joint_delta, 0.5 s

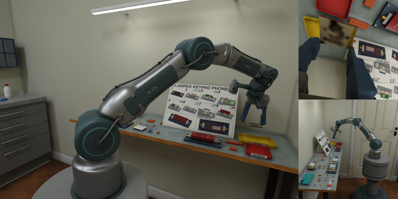R joints 43 49 58 20 68 -50, 622 -436 127, 30 16 -94, -4 99 16, 69. Torso joints 29. Base. Camera -326 -347 405, 88 42 -22, 43 -90 1

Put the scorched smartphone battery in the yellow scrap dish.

R501598429551467424497 B500500500
